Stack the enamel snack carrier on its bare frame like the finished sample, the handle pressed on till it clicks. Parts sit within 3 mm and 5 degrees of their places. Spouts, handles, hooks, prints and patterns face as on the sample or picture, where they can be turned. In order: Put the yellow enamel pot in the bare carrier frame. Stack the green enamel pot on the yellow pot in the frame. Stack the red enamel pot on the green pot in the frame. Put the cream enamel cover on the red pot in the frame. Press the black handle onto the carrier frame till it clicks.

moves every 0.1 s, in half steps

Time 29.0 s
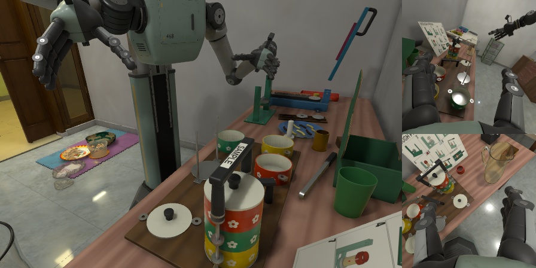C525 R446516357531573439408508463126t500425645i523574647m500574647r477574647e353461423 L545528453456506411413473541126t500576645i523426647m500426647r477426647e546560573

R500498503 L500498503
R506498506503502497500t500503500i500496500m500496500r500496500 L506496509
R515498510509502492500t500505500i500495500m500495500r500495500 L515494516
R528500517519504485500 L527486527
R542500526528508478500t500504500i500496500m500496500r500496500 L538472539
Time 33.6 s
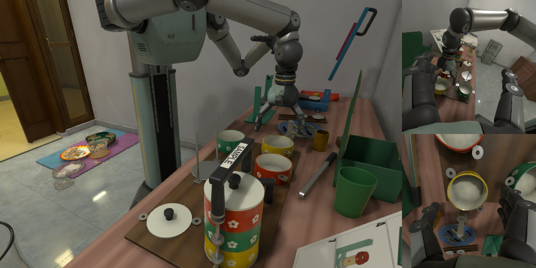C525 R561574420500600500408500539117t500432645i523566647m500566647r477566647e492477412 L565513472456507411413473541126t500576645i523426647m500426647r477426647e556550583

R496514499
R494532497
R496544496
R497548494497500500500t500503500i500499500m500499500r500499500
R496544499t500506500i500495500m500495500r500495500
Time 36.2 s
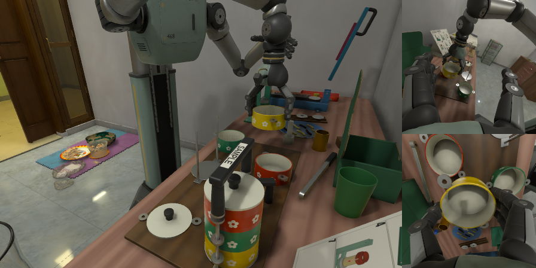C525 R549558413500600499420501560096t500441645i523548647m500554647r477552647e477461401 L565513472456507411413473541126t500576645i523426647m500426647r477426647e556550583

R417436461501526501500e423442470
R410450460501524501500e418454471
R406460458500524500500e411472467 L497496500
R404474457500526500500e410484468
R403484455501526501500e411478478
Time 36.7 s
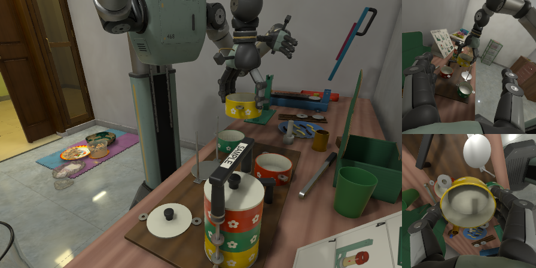C525 R523544401500600499439501579096t500441645i523548647m500554647r477552647e452451392 L565513472456507411413473541126t500576645i523426647m500426647r477426647e556550583

R406494458501522501500e417484484
R417502464500518500500e425498484
R437506473499512501500
R459504481499506501500
R480502491 L499500501
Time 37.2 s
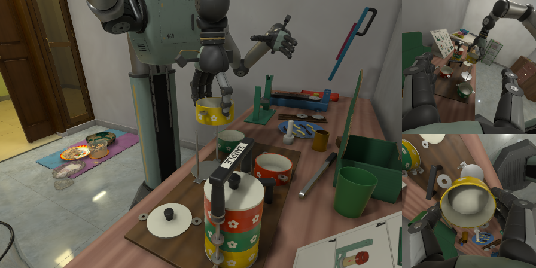C525 R504545392500600499452501588096t500441645i523548647m500554647r477552647e434449388 L565513472456507411413473541126t500576645i523426647m500426647r477426647e556550583

hold
hold
hold
hold
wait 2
R486502511
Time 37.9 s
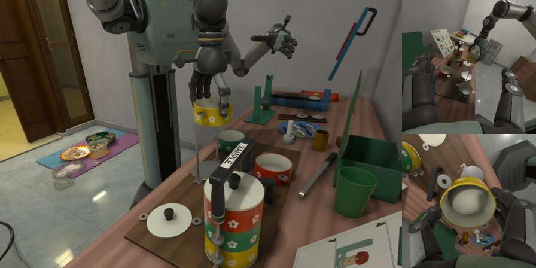C525 R503545392500600499452501588096t500441645i523548647m500554647r477552647e433450388 L565513472456507411413473541126t500576645i523426647m500426647r477426647e556550583

R476508518
R479520515
R487534507
R494542503
R499542501
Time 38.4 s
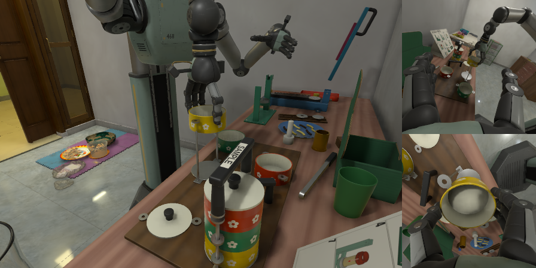C525 R499552395500600499452501588096t500441645i523548647m500554647r477552647e431454386 L565513472456507411413473541126t500576645i523426647m500426647r477426647e556550583

R499530501
R499518501
R499512501
R496512501
R497506500
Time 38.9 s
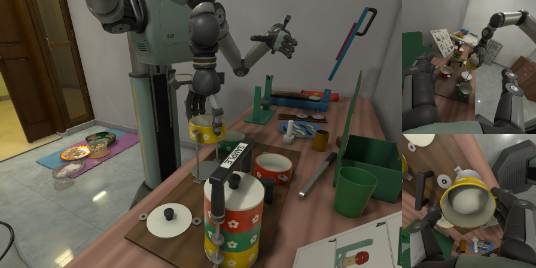C525 R499559395500600499452501588096t500441645i523548647m500554647r477552647e433457385 L565513472456507411413473541126t500576645i523426647m500426647r477426647e556550583

hold
hold
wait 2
R499518501
R499540501e511518494
R496560501e520528495
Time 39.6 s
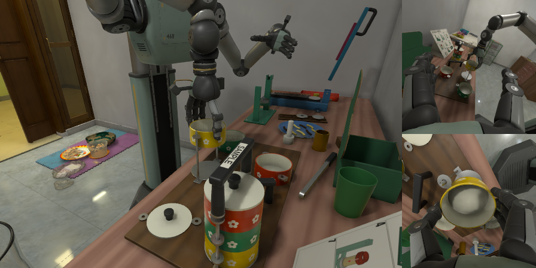C525 R500563395500600499452501588096t500441645i523548647m500554647r477552647e434459384 L565513472456507411413473541126t500576645i523426647m500426647r477426647e556550583

R496570501500502500500e521536493
R496574501e520544492
R497574500
R499562501e511550492
R499548501t500515501i500496500m500489500r500491500e504548493
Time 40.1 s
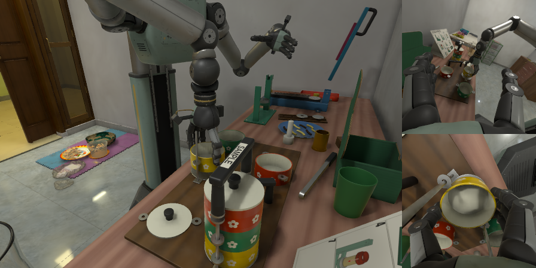C525 R500583395499600499452500588096t500441645i523548647m500554647r477552647e439471382 L565513472456507411413473541126t500576645i523426647m500426647r477426647e556550583

R497530500t500505501i500499500m500496500r500497500e501534496
R496518501t500499500i500501500m500501500r500501500
hold
Ri500501500m500501500r500501500
Rt500499500i500501500r500501500
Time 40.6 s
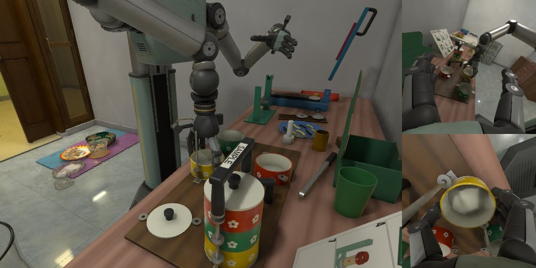C525 R499588395500600499452500588101t500438645i523550647m500557646r477554647e439476381 L565513472456507411413473541126t500576645i523426647m500426647r477426647e556550583

Rt500497500i500503500m500503500r500503500
Rt500495500i500509500m500506500r500507500
Rt500494500i500513500m500508500r500509500
Rt500497500m500505500
Rt500500501
Rt500501500
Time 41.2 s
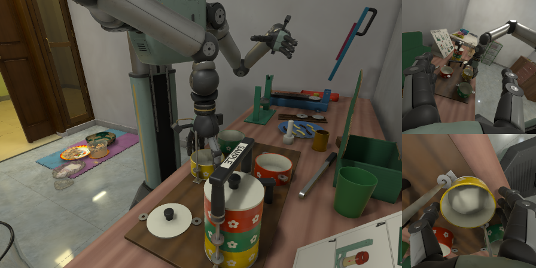C525 R499588395500600499452500588113t500434645i523563647m500564646r477563647e439476381 L565513472456507411413473541126t500576645i523426647m500426647r477426647e556550583

R500496500t500501500
R500482500
R499464501
R499440501
R499420501
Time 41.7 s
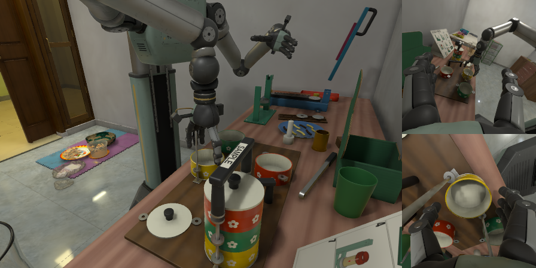C525 R500578395500600499452501588112t500435645i523563647m500564646r477563647e437472382 L565513472456507411413473541126t500576645i523426647m500426647r477426647e556550583

R500414500e484450507
R500420503t500498500i500502499m500502500r500502500
R506440511501504501500t500497500i500503499r500503500
R513462524501510501500t500498500i500503500m500502500
R526484547500518500500i500502500
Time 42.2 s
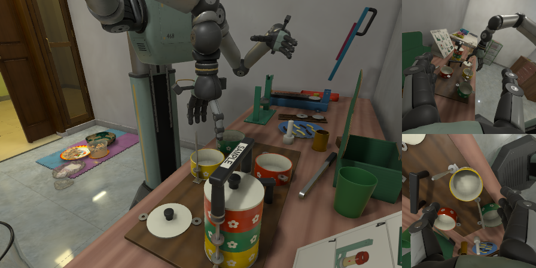C525 R502562398500600499457500590116t500432645i523566647m500566646r477566647e435462383 L565513472456507411413473541126t500576645i523426647m500426647r477426647e556550583

R538500567500524500500
R545514580500530500500e571508512
R547524585500534500500e582514518
R546530587500534500500
R547534585500534500500
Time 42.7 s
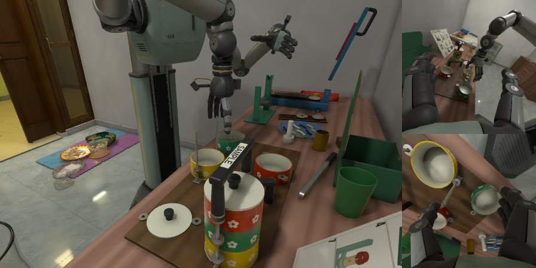C525 R514568420499600499485501599117t500432645i523566647m500566646r477566647e454465387 L565513472456507411413473541126t500576645i523426647m500426647r477426647e556550583

R542534577501530499500
R535530564501526499500
R525524548501518499500
R515516530500510500500
R506508514
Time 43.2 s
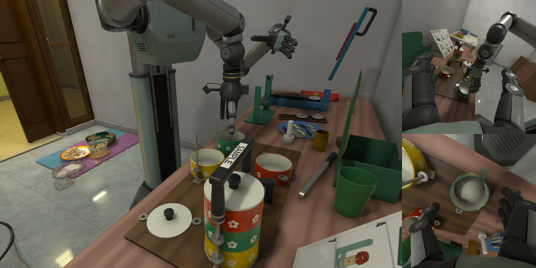C525 R522575434499600499503501600117t500432645i523566647m500566646r477566647e469472393 L565513472456507411413473541126t500576645i523426647m500426647r477426647e556550583

hold
R497498500
hold
hold
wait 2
R497516500
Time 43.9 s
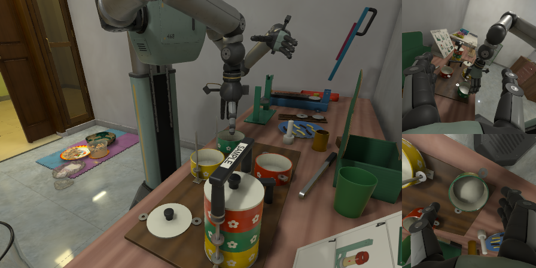C525 R522575434500600499503501600117t500432645i523566647m500566646r477566647e470473393 L565513472456507411413473541126t500576645i523426647m500426647r477426647e556550583

R499532501e508514503
R497546503500498500500
R497550503t500503500i500498500m500498500r500498500
R496546501t500506500i500495500m500494500r500495500
R497536500t500509500i500492500m500491500r500492500
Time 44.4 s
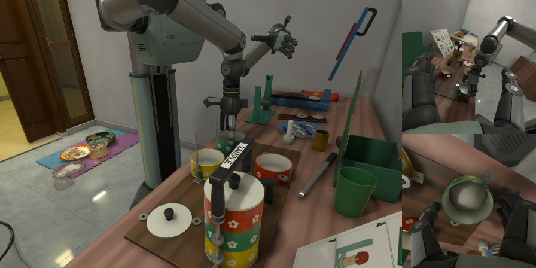C525 R522587434499600500502500600109t500436645i523563647m500562646r477563647e472479394 L565513472456507411413473541126t500576645i523426647m500426647r477426647e557550583

R497518500t500510500i500490500m500490500r500490500
Rt500508500i500489500m500489500r500489500
R499498501500500497500t500494500i500489500m500495500r500489500
Rt500498501i500499500m500498501r500499500
Rt500508502i500499501m500496501r500500501
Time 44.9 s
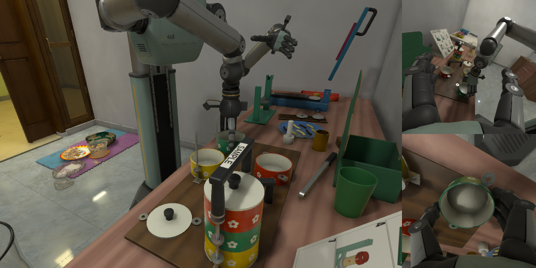C525 R522589434500600499502501600101t500437645i523551647m500555647r477552647e472481394 L565513472456507411413473541126t500576645i523426647m500426647r477426647e557550583

Rt500519502i500497501m500492501r500499501
Rt500518502i500494501m500490501r500493501
Rt500516501i500491500m500484500r500487500
Rt500518500m500482500r500486500
Rm500483500
R497496500r500489500
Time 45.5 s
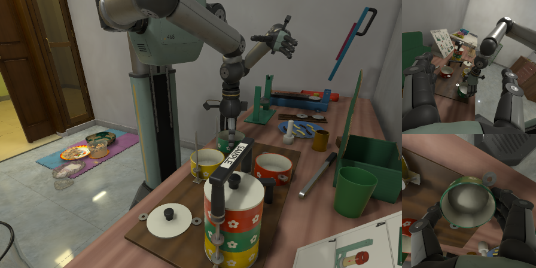C525 R522589434500600499502501600096t500441645i523549647m500555646r477552647e472481394 L565513472456507411413473541126t500576645i523426647m500426647r477426647e557550583

R496482499500494500500
R497464497500486500500
R496444496500474500500
R493428493500462500500
R490418490500450500500e479432498
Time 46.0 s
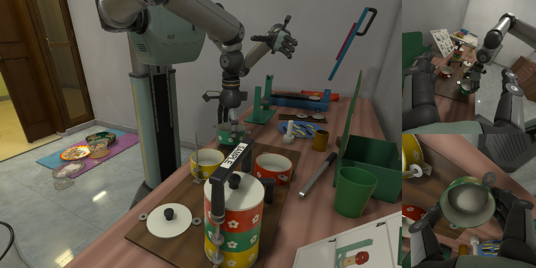C525 R522578433500600499483501599096t500441645i523549647m500555646r477552647e470473393 L565513472456507411413473541126t500576645i523426647m500426647r477426647e557550583

R490414487501446499500
R489414483501444499500
R485416479500444500500
R480418474499444499500
R476420470499442499500
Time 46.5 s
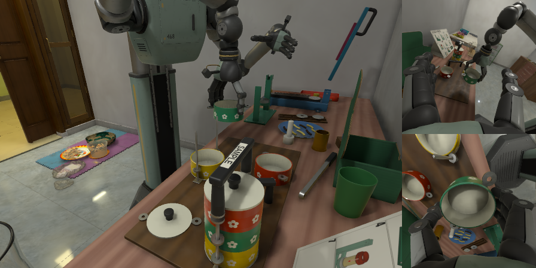C525 R518555428500600499436501576096t500441645i523549647m500555646r477552647e460456392 L565513472456507411413473541126t500576645i523426647m500426647r477426647e556550583

R471430462500444500500e446448499
R465438450500444500500
R458454440500444500500
R453470434500442500500
R450488432499442499500
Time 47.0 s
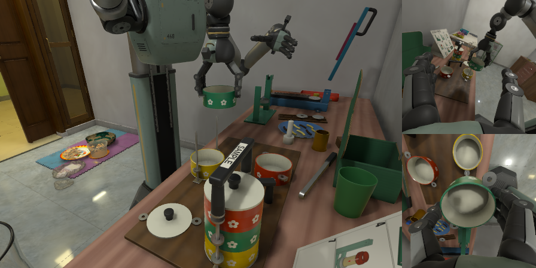C525 R509541414500600500405500533096t500441645i523549647m500555646r477552647e442446391 L565513472456507411413473541126t500576645i523426647m500426647r477426647e556550583

R451502433499446499500
R454512436499450499500
R461514443499458499500e460506494
R468514456499470501500
R476510470499484501500
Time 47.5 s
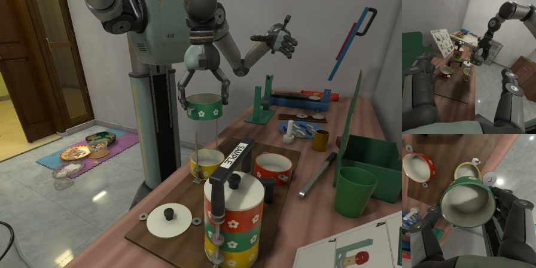C525 R498544398500600500400500491096t500441645i523549647m500555646r477552647e428448388 L565513472456507411413473541126t500576645i523426647m500426647r477426647e556550583

R486504486
hold
hold
hold
hold
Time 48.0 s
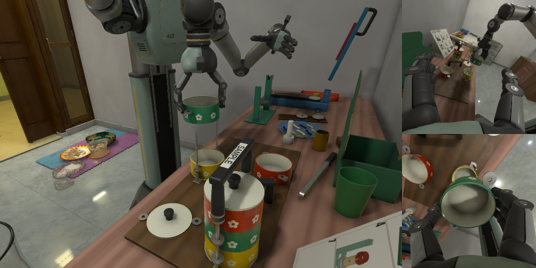C525 R496545396500600499401500489096t500441645i523549647m500555646r477552647e427449388 L565513472456507411413473541126t500576645i523426647m500426647r477426647e556550583

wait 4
R499498501
hold
hold
R514502494
R526508489
R520520489500498503500
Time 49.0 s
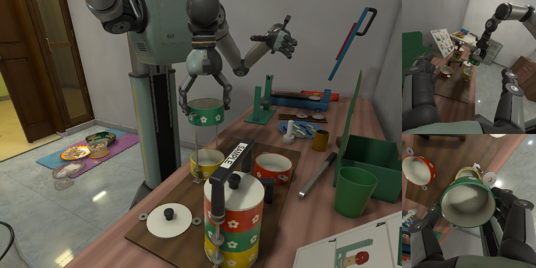C525 R500547394500600499401499489096t500441645i523549647m500555646r477552647e430449387 L565513472456507411413473541126t500576645i523426647m500426647r477426647e556550583

R507532496
R500540500
R497540500
R496530501
R497518500
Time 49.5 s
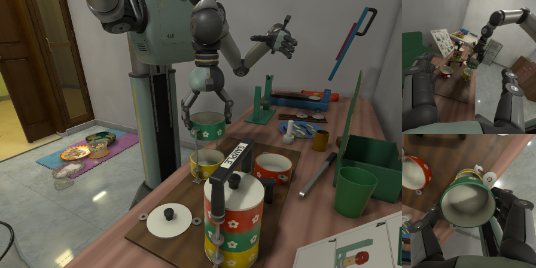C525 R500557394499600499401498488096t500441645i523549647m500555646r477552647e434454386 L565513472456507411413473541126t500576645i523426647m500426647r477426647e556550583

R499512501
R499512501
hold
hold
hold
R497514503
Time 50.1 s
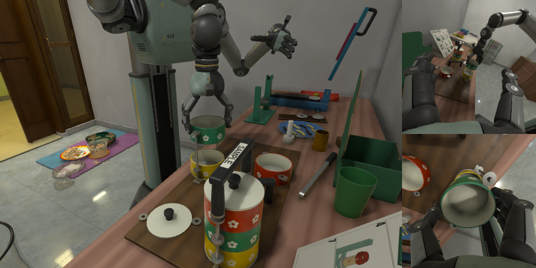C525 R501559394499600499401499488096t500441645i523549647m500555646r477552647e435456385 L565513472456507411413473541126t500576645i523426647m500426647r477426647e556550583

R497534503e510514496
R497550500e517524495
R497558500
R499552501e510542490
R499540501499502499500t500515501i500495500m500488501r500492500e504544490
